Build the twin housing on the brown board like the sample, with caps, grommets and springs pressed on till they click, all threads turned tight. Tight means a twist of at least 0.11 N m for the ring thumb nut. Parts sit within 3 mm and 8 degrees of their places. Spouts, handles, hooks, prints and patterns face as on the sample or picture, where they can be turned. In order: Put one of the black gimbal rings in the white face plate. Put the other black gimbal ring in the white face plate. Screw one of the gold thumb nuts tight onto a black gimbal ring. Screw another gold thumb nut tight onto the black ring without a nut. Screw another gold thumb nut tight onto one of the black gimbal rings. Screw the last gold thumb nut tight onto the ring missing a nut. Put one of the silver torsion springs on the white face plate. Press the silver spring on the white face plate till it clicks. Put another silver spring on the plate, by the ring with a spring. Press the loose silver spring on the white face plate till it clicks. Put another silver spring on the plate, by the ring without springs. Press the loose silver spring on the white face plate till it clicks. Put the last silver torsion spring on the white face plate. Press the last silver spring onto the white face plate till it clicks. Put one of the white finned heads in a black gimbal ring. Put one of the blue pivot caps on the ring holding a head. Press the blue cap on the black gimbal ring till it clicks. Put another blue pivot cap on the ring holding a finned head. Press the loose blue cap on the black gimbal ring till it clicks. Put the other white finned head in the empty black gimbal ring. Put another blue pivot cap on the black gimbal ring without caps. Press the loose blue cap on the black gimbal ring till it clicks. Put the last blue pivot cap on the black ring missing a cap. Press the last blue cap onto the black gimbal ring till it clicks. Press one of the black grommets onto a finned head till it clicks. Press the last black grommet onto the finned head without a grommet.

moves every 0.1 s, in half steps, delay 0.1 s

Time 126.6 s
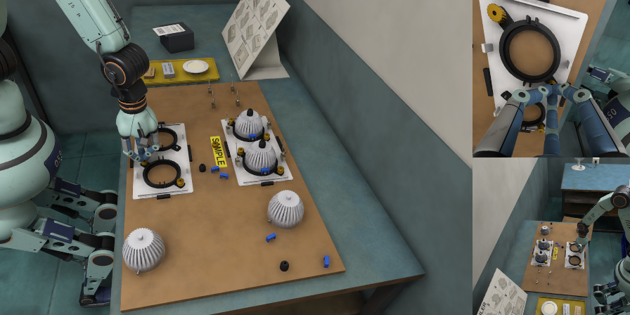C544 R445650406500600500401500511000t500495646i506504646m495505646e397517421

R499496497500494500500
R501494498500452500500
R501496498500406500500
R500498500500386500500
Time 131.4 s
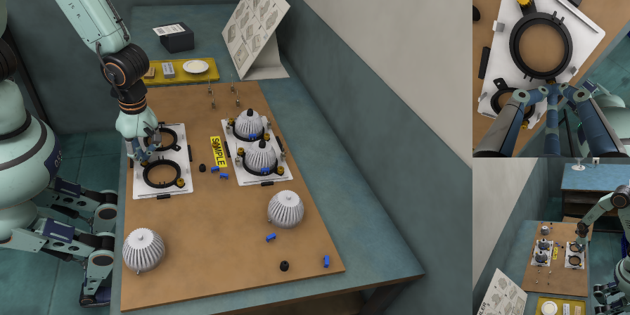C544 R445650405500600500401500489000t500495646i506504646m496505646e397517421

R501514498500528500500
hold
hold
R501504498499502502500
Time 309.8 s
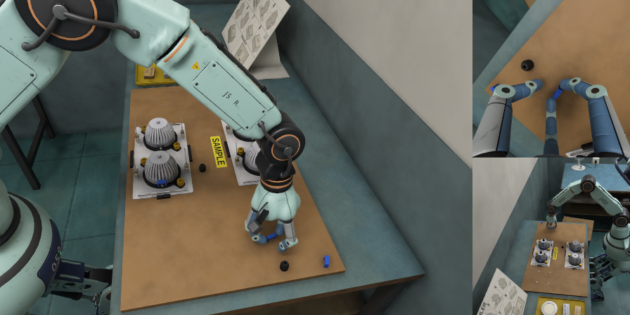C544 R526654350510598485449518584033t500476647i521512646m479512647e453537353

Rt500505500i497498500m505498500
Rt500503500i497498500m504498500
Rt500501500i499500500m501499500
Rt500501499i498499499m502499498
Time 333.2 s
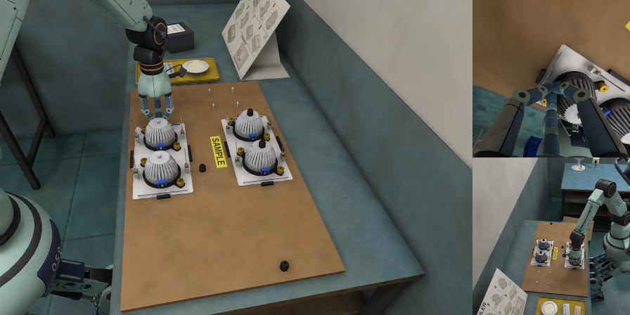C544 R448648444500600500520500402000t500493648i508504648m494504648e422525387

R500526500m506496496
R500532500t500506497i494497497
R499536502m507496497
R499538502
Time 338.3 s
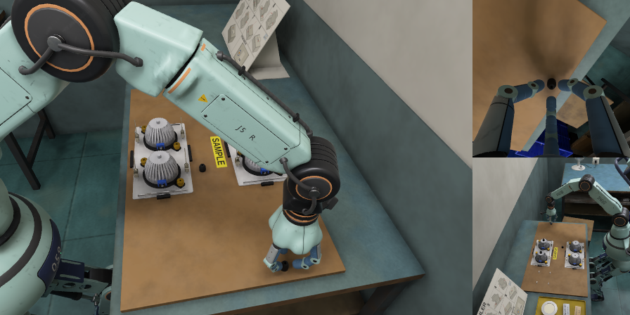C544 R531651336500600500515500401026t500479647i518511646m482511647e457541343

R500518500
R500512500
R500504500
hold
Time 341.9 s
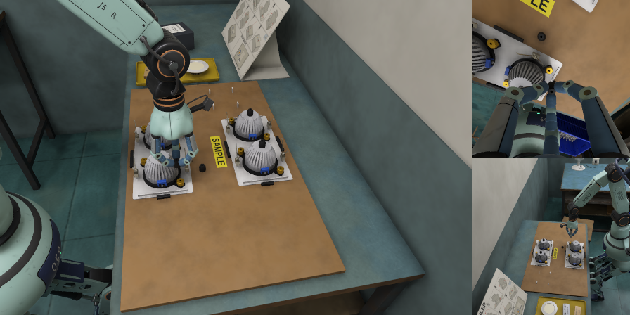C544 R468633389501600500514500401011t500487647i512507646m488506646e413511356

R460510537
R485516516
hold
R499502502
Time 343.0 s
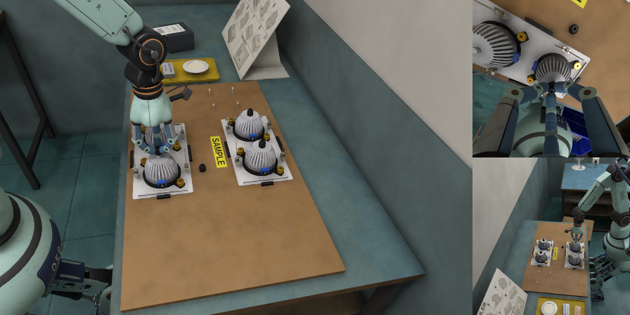C544 R457635398500600501514501401011t500487647i512507646m488506646e411511357

R502502497
R501504498
R500506500
R502508501
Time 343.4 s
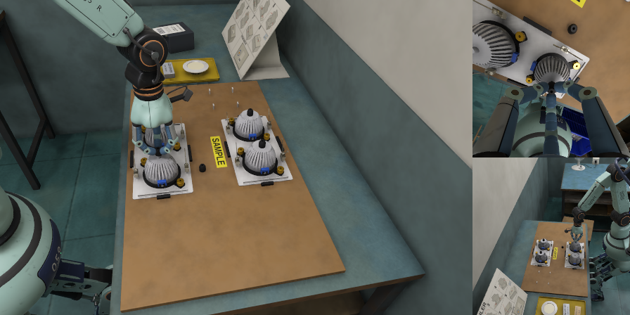C544 R457635397500600501514501401011t500487647i512507646m488506646e411511357

R502508501
R500506500t500506497i495497498
R498506499
R500506500
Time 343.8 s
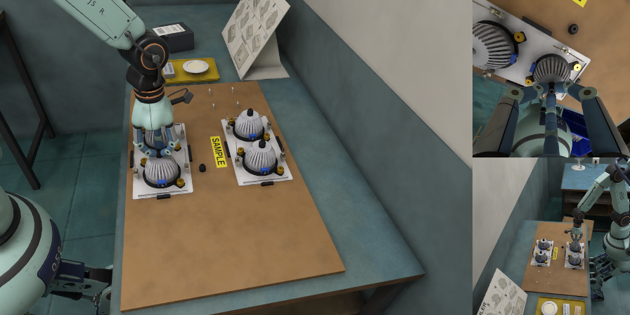C544 R458637397500600501514501401011t500487646i513507646m488507646e412511358

R500504500
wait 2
R500506500t500514492i482489488m518489487
R500508500t500528481i466480470m534480469
R500514500t500539465i456475446m543475445
R500520500i457475448
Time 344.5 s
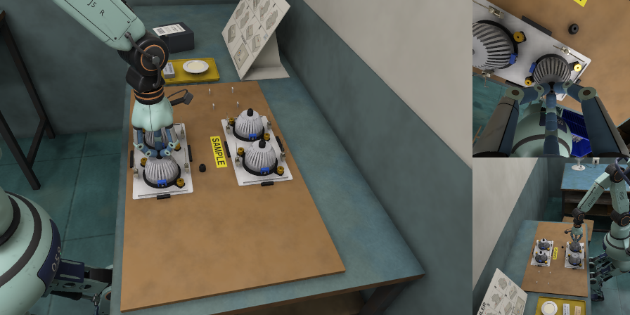C544 R458637397500600501514501401007t500489645i511506645m490506645e412512358

R500528500t500537467i457475447
R500532500
R500538500
R500542500
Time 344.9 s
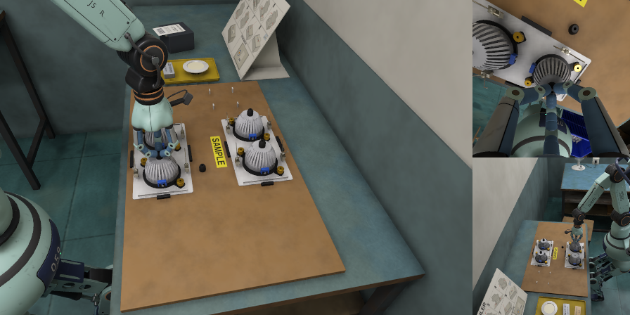C544 R458638397501600500514500401006t500491643i510507644m490506644e413512358

hold
R498538499
R498530499
R498518499
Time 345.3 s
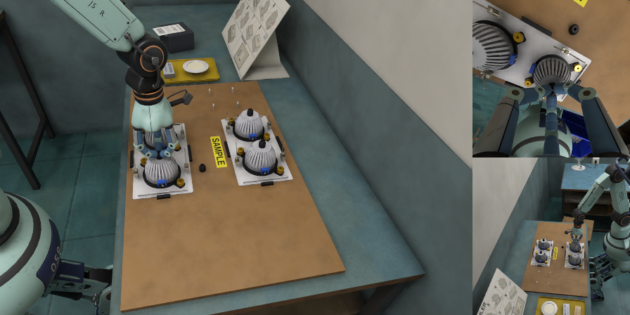C544 R458638398501600500514500401006t500492643i510507645m490506644e413512359

R498512499
R501508498
hold
R500508500
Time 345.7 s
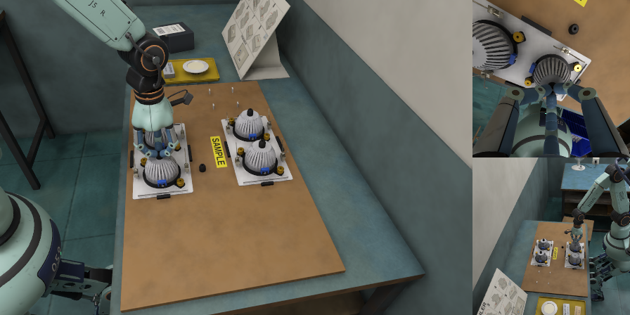C544 R458638398500600500515500401005t500492643i510507645m490506645e413512358

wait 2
Rt500520487i473483478m528484478
Rt500499500i499500500m501500500
Rt500498500i502501500m498501500
Rt500496500i504502500m497502500
Rm497502500
Rt500498500
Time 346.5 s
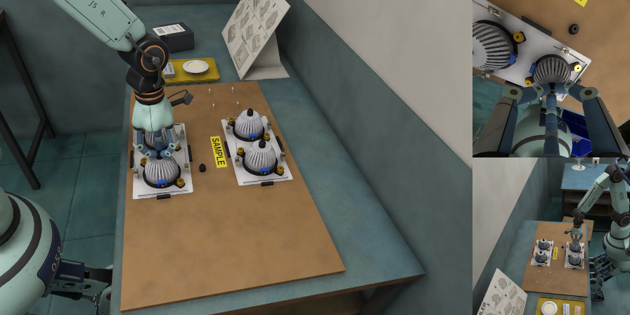C544 R458638398500600500514500401011t500489643i512508645m488507645e413512358

Rt500499500i501501500
Rt500499500i501501500
R498500499
hold
R500490500
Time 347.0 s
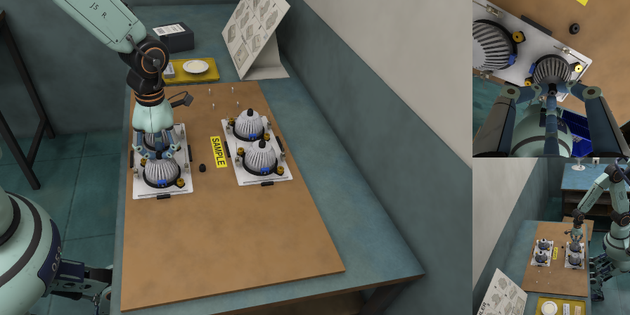C544 R458638397500600501514501401016t500486643i515510645m486509645e413512358

R500476500i499500500
R517470503500490500500t500499501i500500501m499501500
R547472511500470500500t500496502i502500501m497501501
R575494519500450500500t500495502
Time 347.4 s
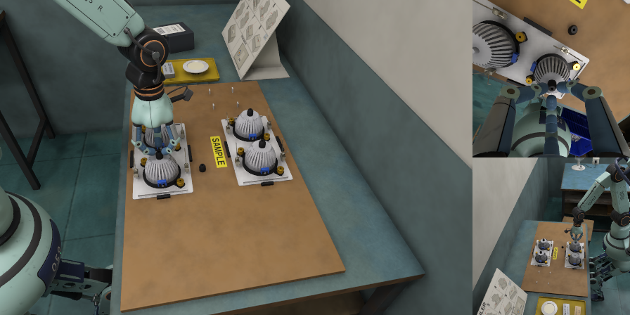C544 R459634398500600501517501402017t500486643i515510645m486509645e411511357

R597524523500436500500t500495502i502500501m497501501
R595550522500438500500i502500501
R574566518498450499500t500498501
R546566510499468497500
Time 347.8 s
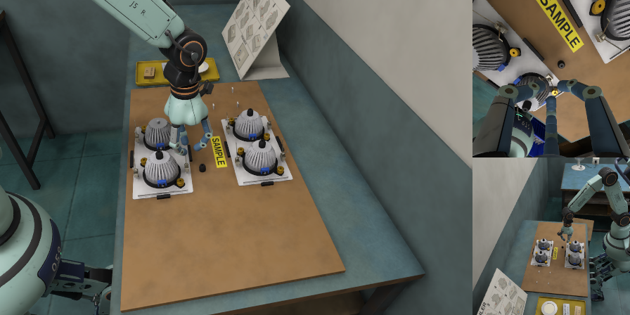C544 R479640403499600500560500420024t500480646i517510647m483510646e429521367

R518550505501488498500
R503530499
R498512499t500499500
hold
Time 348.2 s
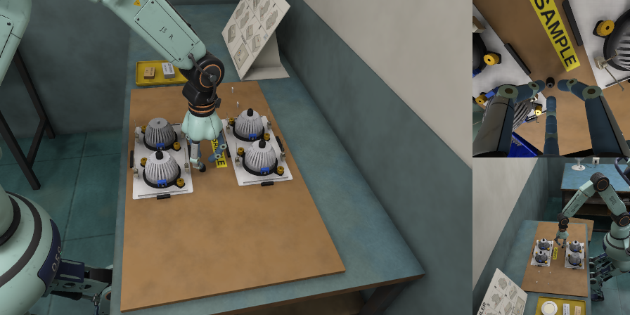C544 R483649404500600500567500426025t500480646i518510647m482510646e433524369

hold
hold
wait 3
R499508502
R496518502
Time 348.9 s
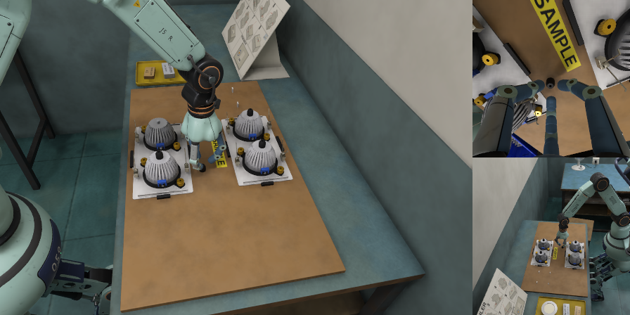C544 R483649403500600500567500426025t500479646i518510647m482510646e433524369

R497522501
R500518500
R500510500
R500504500
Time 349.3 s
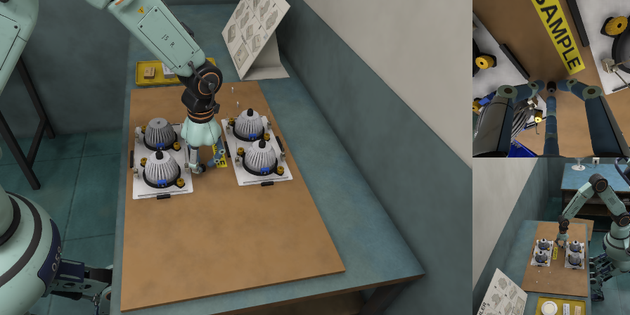C544 R483653404500600500567500426025t500479646i518510647m482510646e435526371

hold
hold
Rt500504500i495497500m504498500
hold
Rt500504500
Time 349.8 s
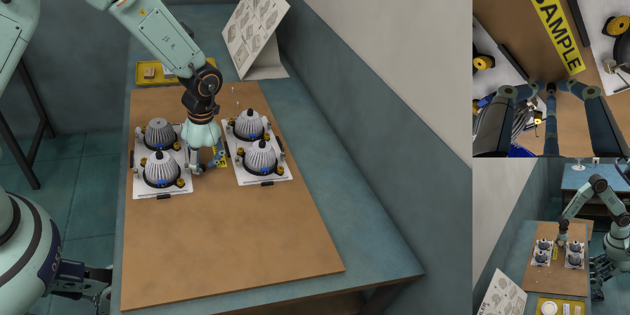C544 R483654404500600500567500426020t500482646i515509647m484509646e435526371

Rt500504500i495497499m504498500
Rt500504500i495497499m504498500
Rt500504500i495498500m504498500
Rt500500499i499500499m501499499
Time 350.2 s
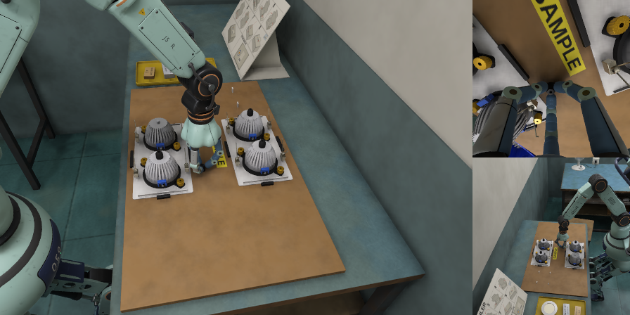C544 R483654404500600500567500426013t500485647i512506647m487508647e435526371

Rt500503498i495497497m505497497
Rt500505497i493496495m507496495
Ri493496496m507496496
Rm506497497
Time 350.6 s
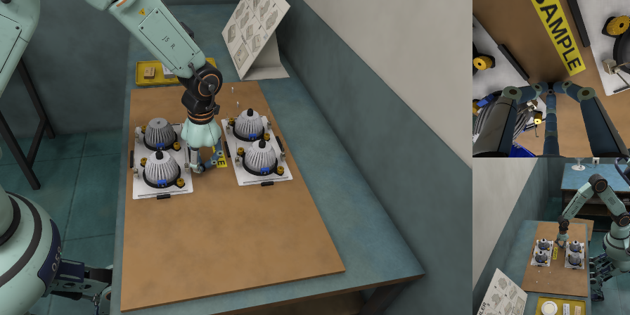C544 R483654404500600500567500426011t500486646i511506646m488507646e435526371

hold
hold
hold
R500498500
R500496500
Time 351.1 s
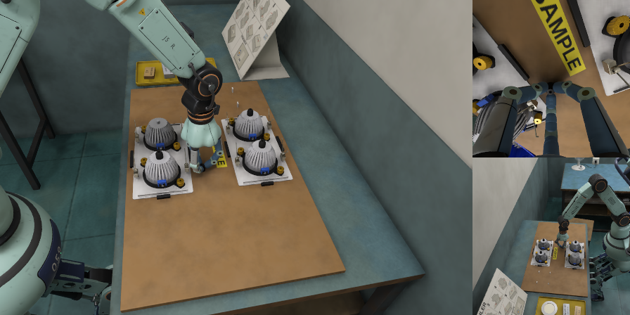C544 R483654404500600500567500426011t500486646i511506646m488507646e435526371

R500486500
R500474500
R494456506
R484434514
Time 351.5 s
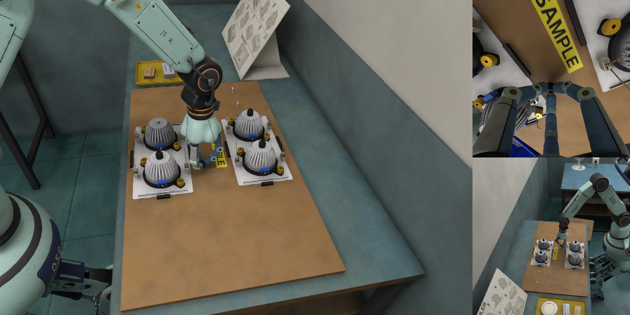C544 R483649404500600500567500426011t500486646i511506646m488507646e434525370

R463432533
R436446557
R418464571
R412474577
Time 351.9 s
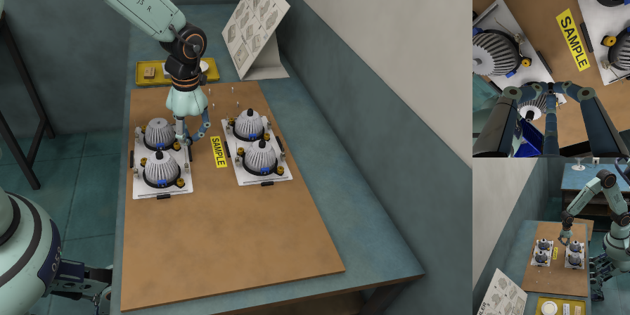C544 R470636415501600500567500426011t500486646i511506646m488507646e422517368

R414480573
R420484568
R442496551
R466512531
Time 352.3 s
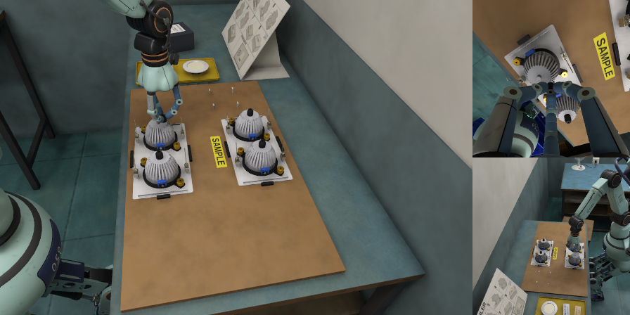C544 R454632428501600500567499426011t500486646i511506646m488507646e417516371

R487516513
R496508502500498500500
hold
R500500500
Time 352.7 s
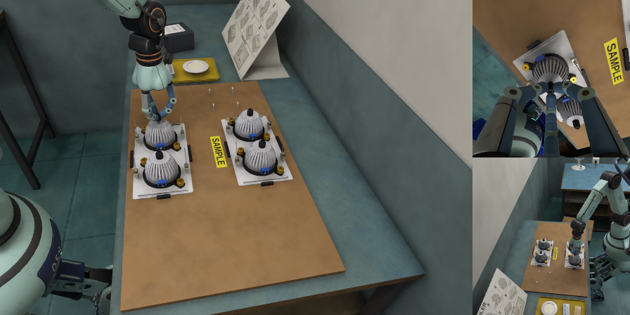C544 R451634431500600500568499426011t500486646i511506646m488507646e417517373

hold
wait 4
R500502500
R500504500
R498506499
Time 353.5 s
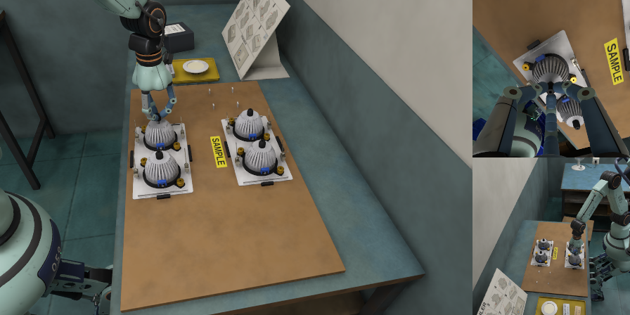C544 R451635431500600500568500426011t500486646i511506646m488507646e417517373

R498506499
R500506500
R500508500
R500508500
